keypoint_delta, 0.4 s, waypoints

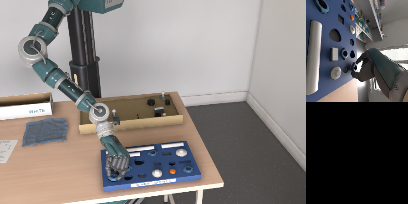R -137 820 926, -22 89 -40, 88 -1 -48, 14, tips 15 26 124, 15 66 126, 7 44 68, -10 41 60, -21 40 54. Base. Camera 1600, 0 49 87, 100 0 0

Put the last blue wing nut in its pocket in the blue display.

R500501498513500494489501507t500505499i500495499m500500500r500500499l500500500 B500500500
